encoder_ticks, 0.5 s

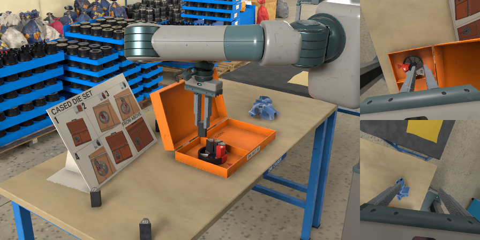R joints 114 79 -98 112 -80 102 -76, 470 -500 1159, 0 0 -100, -94 -35 0, 128. L joints 92 48 -111 130 -102 75 1, 453 224 943, 0 1 -100, 99 14 0, 27. Torso joints 786. Base. Camera -526 1278 1589, 66 -64 -40, -69 -72 0
3342,2948,933,3326,1135,3212,1179,128,3096,2598,785,3529,886,2899,2064,27,786,0,0,2048

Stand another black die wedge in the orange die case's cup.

3342,2949,934,3326,1136,3213,1179,128,3081,2582,776,3527,866,2884,2099,17,785,0,0,2048
